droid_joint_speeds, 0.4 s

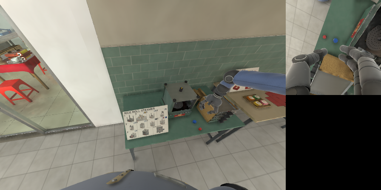R joints 98 63 -119 100 -68 0 89, 696 -518 258, -1 0 -100, 80 60 0, 36, tips 0 -30 177, 15 29 178, -15 28 178. Torso joints 895. Base. Camera 137 -2 973, 70 7 -71, 10 -100 -1

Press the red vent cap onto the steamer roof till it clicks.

[-0.30, 0.02, -0.07, -0.07, 0.32, -0.16, -0.10, 0.76, 0.000, 0.000, 0.000, 0.000, 0.000, 0.000, 0.000, 0.000, 0.000, -0.005, 0.000, 0.000, -0.002]
